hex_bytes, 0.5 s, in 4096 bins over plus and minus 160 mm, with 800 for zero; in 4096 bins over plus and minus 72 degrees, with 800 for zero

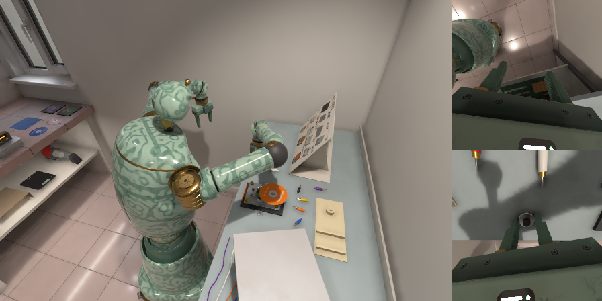R 125 835 920, 0 100 0, -8 0 -100, 30. L -159 724 1155, 1 100 1, 75 -1 66, 72. Base. Camera 857, -3 63 78, 100 5 0

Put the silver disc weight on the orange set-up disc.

7FF7FE7FD800800800EBA800800800800800800580800800800
